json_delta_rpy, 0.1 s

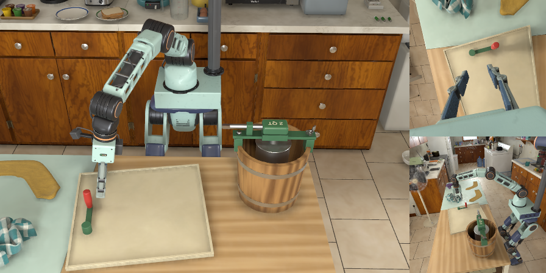R 667 -196 192, 2 -18 -98, -99 -15 1, 56. Base. Camera 1650 133 1117, -80 -2 -60, -2 100 0

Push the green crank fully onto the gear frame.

{"arm": {"position": {"x": 3.2, "y": -13.8, "z": -19.6}}}
